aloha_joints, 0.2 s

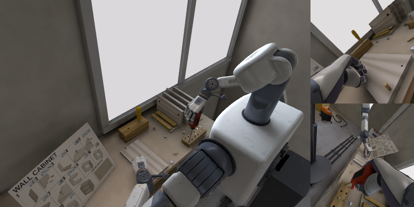R joints 58 75 -78 120 109 -52 -59, 377 -222 209, 0 6 -100, 1 100 6, 36, tips 16 23 124, 21 74 125, 4 74 125, -12 69 121, -28 71 109. L joints 15 48 -68 108 -36 -28 82, 443 113 34, 37 -22 -90, -78 45 -43, 3, tips 15 -38 124, 24 -56 125, 6 -56 125, -10 -41 66, -21 -39 59. Torso joints 919. Base. Camera -71 545 1031, 54 -55 -64, -69 -73 4
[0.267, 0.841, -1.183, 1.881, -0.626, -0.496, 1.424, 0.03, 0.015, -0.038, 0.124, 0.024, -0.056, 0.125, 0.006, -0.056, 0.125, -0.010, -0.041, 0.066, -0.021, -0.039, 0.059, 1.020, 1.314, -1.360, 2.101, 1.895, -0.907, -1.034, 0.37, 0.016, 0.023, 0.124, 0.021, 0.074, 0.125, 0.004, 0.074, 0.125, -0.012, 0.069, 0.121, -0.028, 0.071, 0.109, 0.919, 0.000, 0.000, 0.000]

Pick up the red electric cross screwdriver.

[0.258, 0.833, -1.182, 1.858, -0.637, -0.487, 1.431, 0.25, 0.015, -0.017, 0.127, 0.024, -0.056, 0.125, 0.006, -0.056, 0.125, -0.010, -0.041, 0.065, -0.021, -0.039, 0.060, 1.040, 1.320, -1.344, 2.114, 1.905, -0.930, -1.012, 0.22, 0.019, 0.057, 0.111, 0.020, 0.057, 0.121, 0.004, 0.062, 0.121, -0.012, 0.069, 0.121, -0.028, 0.072, 0.109, 0.919, 0.000, 0.000, 0.000]
